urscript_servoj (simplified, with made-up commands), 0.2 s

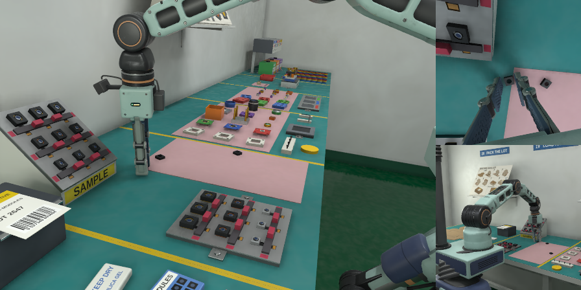R joints -11 65 0 50 -6 66 -10, 692 99 22, 0 -10 -100, 39 -92 9, 27. Torso joints 307. Base. Camera 330 708 330, 28 -90 -34, -94 -32 8
servoj([-0.1917, 1.1428, -0.0058, 0.8680, -0.1025, 1.1476, -0.1678])
rq_move(205)
set_torso([0.307])
set_base([0.000, 0.000, 0.0000])

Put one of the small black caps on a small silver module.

rq_move(230)
set_base([0.000, 0.000, 0.0001])
